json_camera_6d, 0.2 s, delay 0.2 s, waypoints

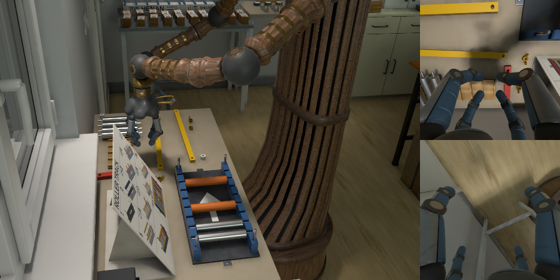R -322 -155 2374, -3 86 51, 44 47 -76, 195, tips 0 -110 179, 109 0 179, 0 109 179, -109 0 179. L -243 -6 1672, -4 86 51, 82 31 -47, 48, tips 0 34 179, 34 0 179, 0 -34 179, -34 0 179. Base. Camera 1753, 3 -86 -51
{"right": {"position": [-0.322, -0.155, 2.374], "rotation": [0.898, -0.202, 0.391, 0.439, 0.473, -0.764], "gripper": 0.195, "thumb": [0.000, -0.110, 0.179], "index": [0.109, 0.000, 0.179], "middle": [0.000, 0.109, 0.179], "ring": [-0.109, 0.000, 0.179]}, "left": {"position": [-0.243, -0.006, 1.672], "rotation": [0.566, -0.402, 0.720, 0.824, 0.315, -0.472], "gripper": 0.048, "thumb": [0.000, 0.034, 0.179], "index": [0.034, 0.000, 0.179], "middle": [0.000, -0.034, 0.179], "ring": [-0.034, 0.000, 0.179]}, "base": [0.000, 0.000, 0.000]}

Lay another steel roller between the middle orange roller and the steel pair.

{"right": {"position": [-0.322, -0.155, 2.374], "rotation": [0.898, -0.201, 0.392, 0.439, 0.474, -0.764], "gripper": 0.195, "thumb": [0.000, -0.110, 0.179], "index": [0.109, 0.000, 0.179], "middle": [0.000, 0.109, 0.179], "ring": [-0.109, 0.000, 0.179]}, "left": {"position": [-0.330, -0.062, 1.780], "rotation": [0.562, -0.396, 0.727, 0.826, 0.321, -0.463], "gripper": 0.048, "thumb": [0.000, 0.034, 0.179], "index": [0.034, 0.000, 0.179], "middle": [0.001, -0.034, 0.179], "ring": [-0.034, 0.000, 0.179]}, "base": [0.000, 0.000, 0.000]}
